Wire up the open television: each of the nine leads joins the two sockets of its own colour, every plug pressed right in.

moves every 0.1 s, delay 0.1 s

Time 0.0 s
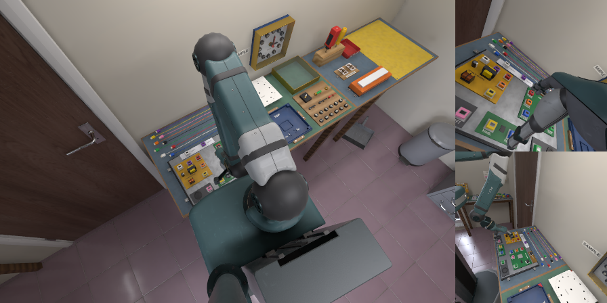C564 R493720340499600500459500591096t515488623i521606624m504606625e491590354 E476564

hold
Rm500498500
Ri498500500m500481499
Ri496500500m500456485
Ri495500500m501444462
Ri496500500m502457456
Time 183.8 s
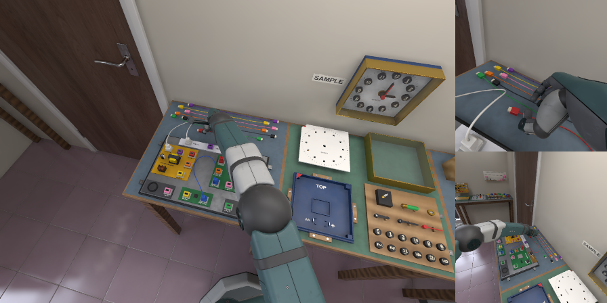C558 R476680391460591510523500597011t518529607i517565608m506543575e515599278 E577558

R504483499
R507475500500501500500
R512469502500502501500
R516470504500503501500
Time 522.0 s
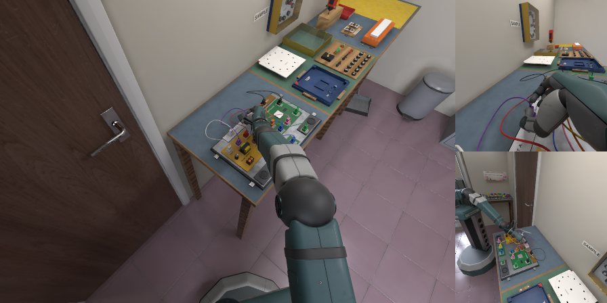C558 R517676403447569550562492578004t518533607i518560608m507543574e533596280 E577558

Ri500495500
Rt500502500i500495500
Rt500497500i501495500
Ri501495499
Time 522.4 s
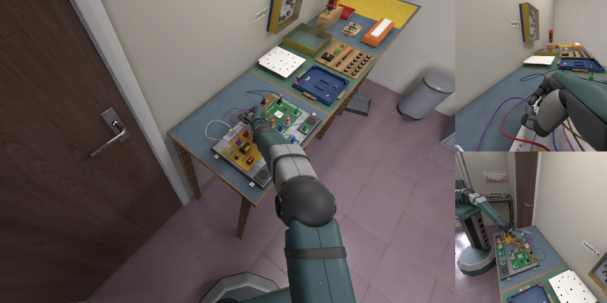C558 R517676403447569550562492578000t518536607i519554608m507543574e533596281 E577558

Ri501495499
Rt500501499i500498499
Rt501508496i501495496m500500498
R500500500t501515493i502489492m500500497
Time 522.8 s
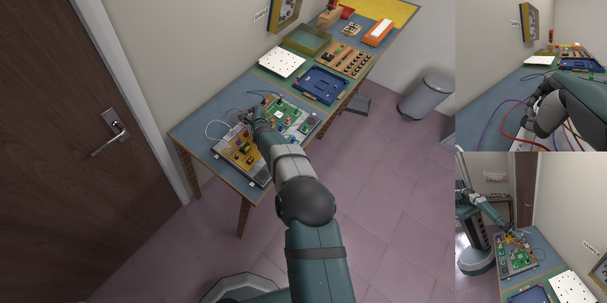C558 R517676403447569550562492578000t518533607i520550608m507543574e533596281 E577558

R500501500t502519490i503485489m500500497
R500503500m500500497
R501506499t502516491i503487490m500500497
R501509500t501513493i502489492m500500497
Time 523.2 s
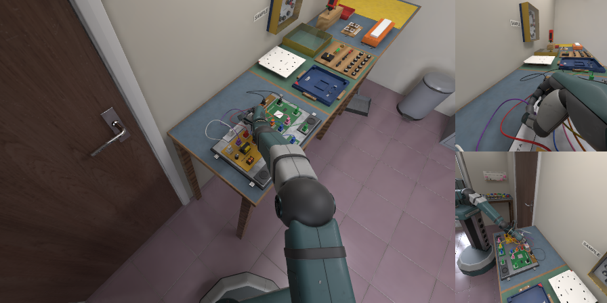C558 R517677404447569550562492578000t518538606i520548606m507543571e533596281 E577558

R501512500t501515492i503487491m500500497
R500515500t501516491i503486490m500500497
R500517499t501517490i503485489m500500497
R499518500m500500497
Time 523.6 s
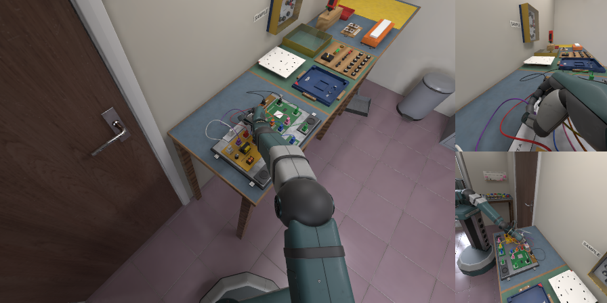C558 R517678404447568551563491578000t519538605i520548606m507544567e533598282 E577558

R499520499
Rm500501498
R500520499
hold
Rm500501499
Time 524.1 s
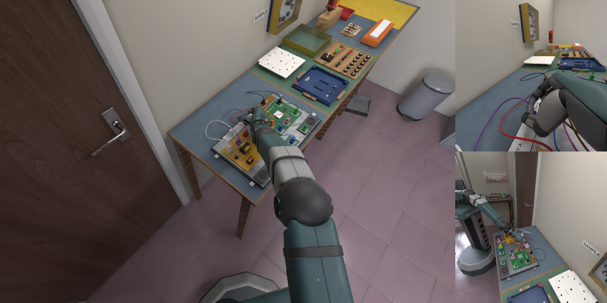C558 R517678405447568551563491577000t519538605i520548606m507544563e533599282 E577558

R500519499t501516491i503486490
R500517499t500511494i501492494m500500502
R499513499t499501500i499504500m499499506
R500508499t499494502i498513502m499499510
R501502500t498492503i498514503
R501499499t498491503i498513503m500500506
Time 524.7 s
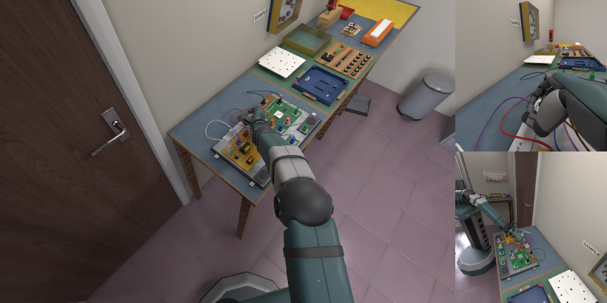C558 R517678404447568550562492578000t519539604i520552605m506544568e533598281 E577558

R501495498t497492503i498509502m500500502
R504489495t498494502i499502500m500500501
R509481492500501500500t498491500i499505499
R514473486500502500500t499484502i498515502
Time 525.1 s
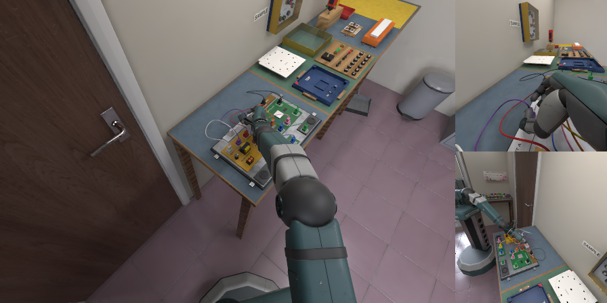C558 R518676403447569550563492578010t517529607i517565608m506544574e533594280 E577558

R517468481500502500500t499486503
R519467476498503500500t499490502
R521469473495503500500
R524472470486504500500
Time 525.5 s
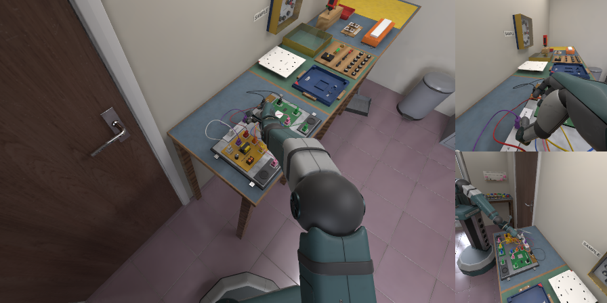C558 R525663395449569551565492575032t516514610i515579610m506544574e536578275 E577558

R527476467476504500500
R531481463465505501500
R534485462458505502500
R535487462456505503500
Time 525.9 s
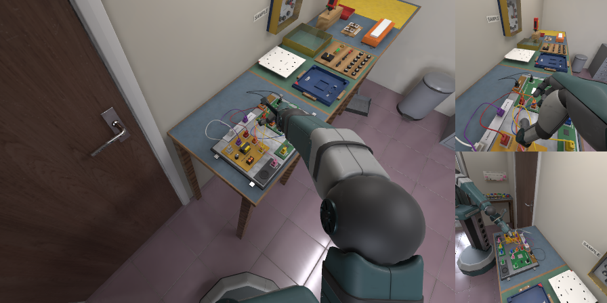C558 R536654381451582531570516570034t515513609i515580610m506544574e541564266 E577558

R533489464459505503500
R526492472468504503500
R517494481478503503500
R508497490488501501500
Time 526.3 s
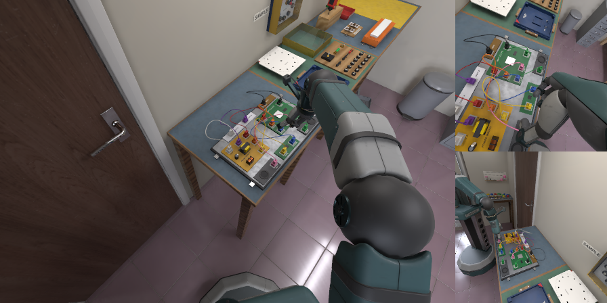C558 R549649365448584488573552545034t515513609i515580610m506544574e546569269 E577558

hold
R500500499499500500500
hold
hold
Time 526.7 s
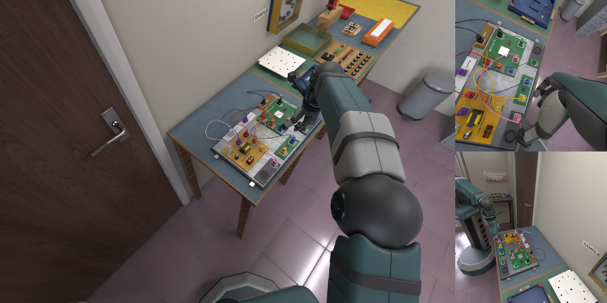C558 R551648362447582480573557539034t515513609i515580610m506544574e548573271 E577558

hold
hold
hold
hold
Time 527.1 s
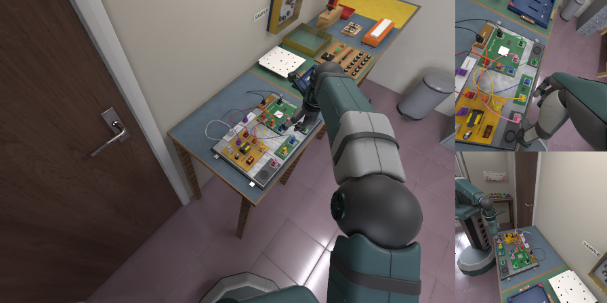C558 R551648362446582480573557539034t515513609i515580610m506544574e548573271 E577558

hold
hold
hold
hold
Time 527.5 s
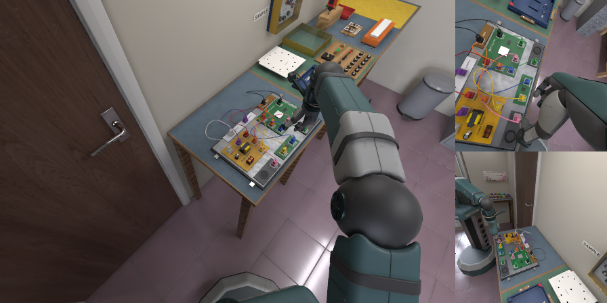C558 R551648362446582480573557539034t515513609i515580610m506544574e548573271 E577558

done
